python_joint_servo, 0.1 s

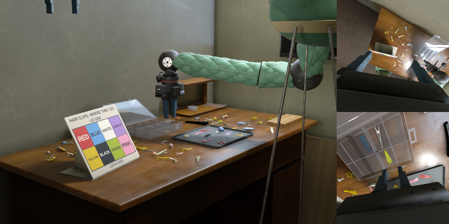R joints 10 31 -13 96 32 -97 35, 686 -414 73, 0 0 -100, -35 -94 0, 28. L joints 87 24 -87 87 -93 91 -117, 849 -6 470, 0 0 -100, 0 -100 0, 110. Torso joints 904. Base. Camera -112 1153 450, 45 -87 -20, -89 -46 0
right.servo_j([0.174, 0.543, -0.227, 1.672, 0.563, -1.700, 0.610])
right.gripper.move(0.028)
left.servo_j([1.514, 0.413, -1.520, 1.523, -1.632, 1.592, -2.034])
left.gripper.move(0.110)
torso.move(0.904)
base.move(0.000, 0.000, 0.000)

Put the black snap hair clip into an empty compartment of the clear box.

right.servo_j([0.105, 0.505, -0.153, 1.728, 0.515, -1.728, 0.816])
left.servo_j([1.513, 0.413, -1.520, 1.521, -1.632, 1.592, -2.035])
